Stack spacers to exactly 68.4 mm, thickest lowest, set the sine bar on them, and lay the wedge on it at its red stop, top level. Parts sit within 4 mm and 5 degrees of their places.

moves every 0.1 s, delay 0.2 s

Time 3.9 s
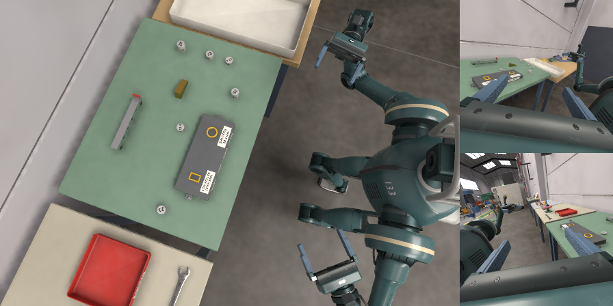C576 R586693359454507412411495546110e636758396 L566694238468507594595503532110e619751158

hold
R500499500 L500498500
R500495500e500495500 L500495500e500495500
R500489500e500489500 L500489500e501489500
R500484500e500484500 L500484500e501484501
R500480500e500480500 L500480500e500480500
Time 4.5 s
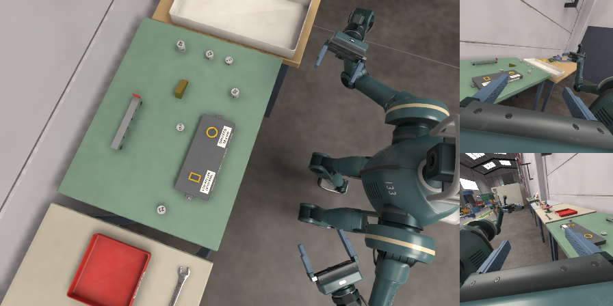C576 R586691359454507412411495546110e636758396 L566693238468507594595503532110e619750158

R500476500e499476501 L500476500e498476499
R500474500e499475502 L500475500e498475499
R500476500e499476501 L500476500e498477499
R500478500e500479500 L500478500e499479500
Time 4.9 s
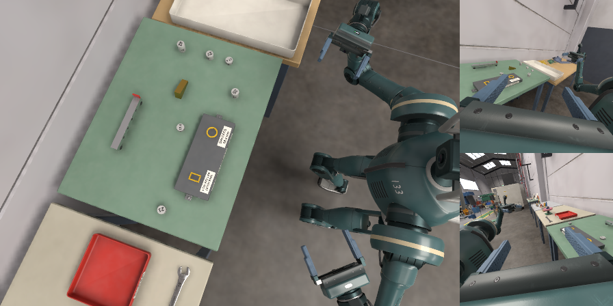C576 R586681359454507412411495546110e636749396 L566683238468507594595503532110e618741157

R500479500e500479500 L500479500e500479500
R500479500e500479500 L500479500e500479500
R500481500e501480500 L500480500e501480500
R500480500e500480500 L500480500e501480500
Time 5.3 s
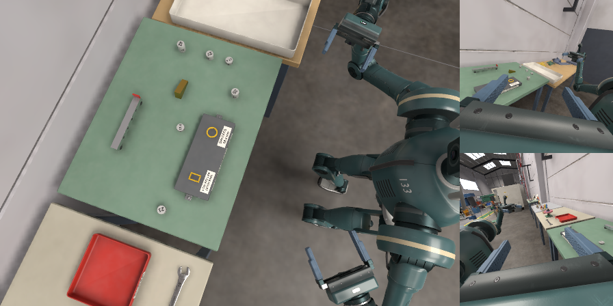C576 R586672359454507412411495546110e635739396 L566673238468507594595503532110e618731157

R500480500e500481499 L500481500e501481501
R500478500e500479500 L500478500e500479500
R500480500e501480500 L500479500e500479500
R500480500e500480500 L500480500e500480500
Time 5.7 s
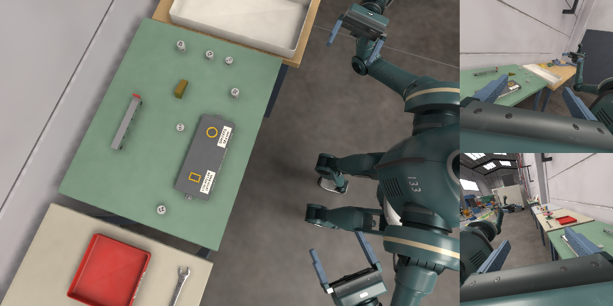C576 R586663359454507412411495546110e635730396 L566665238468507594595503532110e618722157

R500480500e500480500 L500481500e500481500
R500480500e500480500 L500481500e500481500
R500480500e500481500 L500480500e500480500
R500481500e500481499 L500480500e500480500
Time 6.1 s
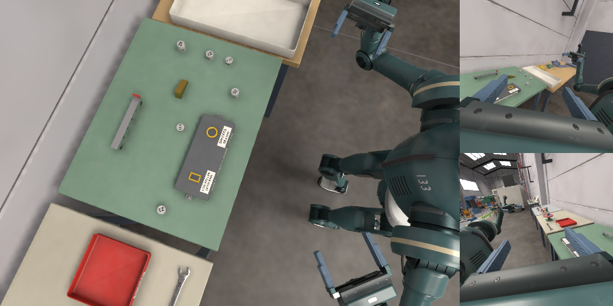C576 R586654359454507412411495546110e636721396 L566656238468507594595503532110e618713157

R500480500e500480500 L500480500e500480500
R500481500e500481500 L500481500e500481500
R500483500e501482499 L500483500e501483501
R500487500e503485497 L500486500e504486502
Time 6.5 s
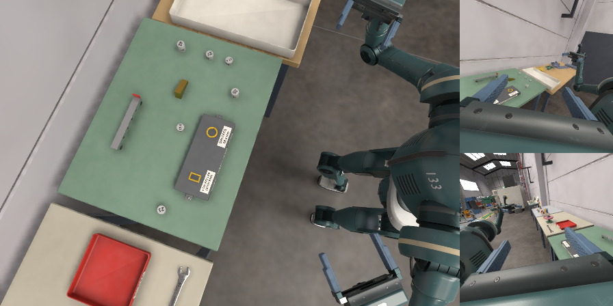C576 R586645359454507412411495546110e636712396 L566647238468507594595503532110e618704157

R500492500e502491498 L500492500e503491502
hold
hold
R500499500
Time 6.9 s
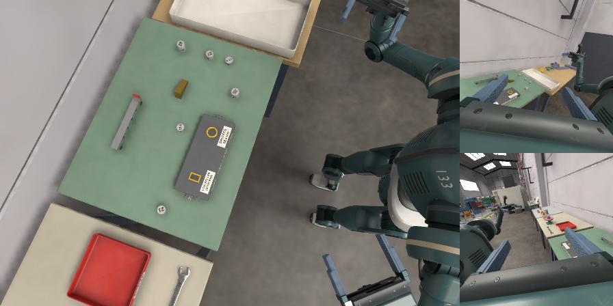C576 R586640359454507412411495546110e636706396 L566642238468507594595503532110e619698158

hold
hold
L500499500 B501501498
B507504489
B516509473
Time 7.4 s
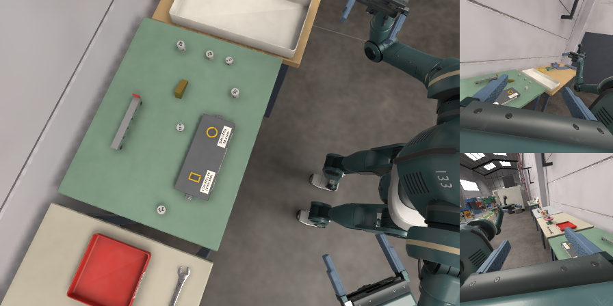C576 R586640359454507412411495546110e636706396 L566642238468507594595503532110e619698158

B527515457
B535520444
B540522435
B542522432
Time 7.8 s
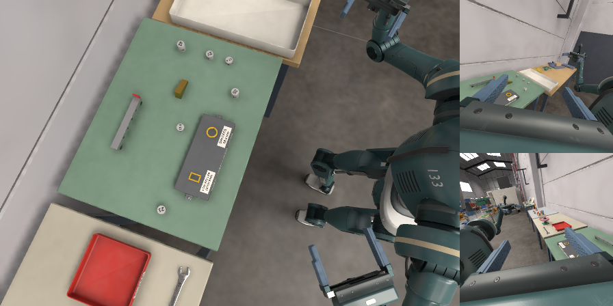C576 R586640363447507415415495553110e638706396 L556642244475507597597503525110e603698159

B541522434
B537520440
B530517450
B522512464
